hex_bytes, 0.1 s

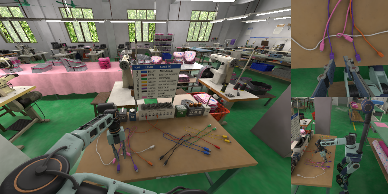R -153 636 317, 12 95 -30, 92 0 38, 29. Base. Head -6 32. Camera 723, 0 53 85, 100 0 0

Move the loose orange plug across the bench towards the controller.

74C93180C7A07E3702CA0800800800800800
